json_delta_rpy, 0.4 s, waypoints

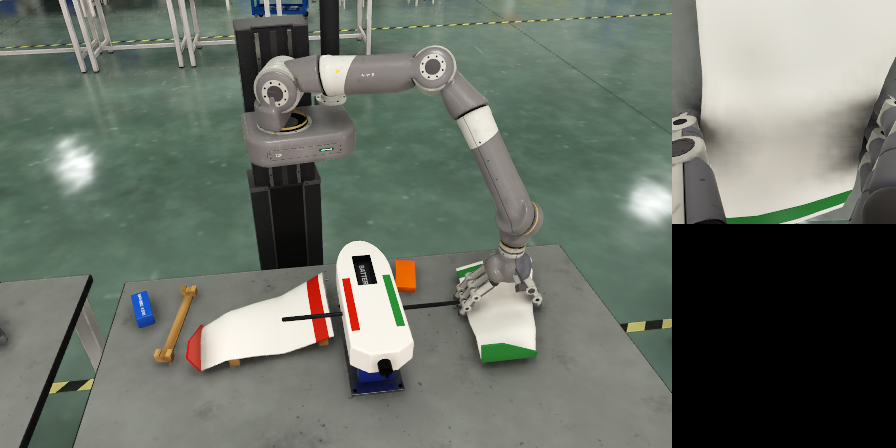R 488 479 16, -1 1 -100, -22 -98 0, 152, tips 0 -101 171, 30 100 172, 0 100 172, -30 101 172. Base. Camera 1331 -142 981, -79 17 -59, 23 97 -2

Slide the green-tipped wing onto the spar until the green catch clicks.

{"arm": {"position": {"x": -1.0, "y": 0.0, "z": 27.7}, "rotation": {"roll": -0.1, "pitch": 0.0, "yaw": 0.0}, "thumb": {"thumb_x": 0.0, "thumb_y": 19.0, "thumb_z": 8.3}, "index": {"index_x": 0.0, "index_y": -7.5, "index_z": 3.4}, "middle": {"middle_x": 0.0, "middle_y": -7.3, "middle_z": 3.6}, "ring": {"ring_x": 0.0, "ring_y": -12.5, "ring_z": 5.4}}, "base": {"forward": 0.2, "left": 0.0, "turn_left": 0.0}}
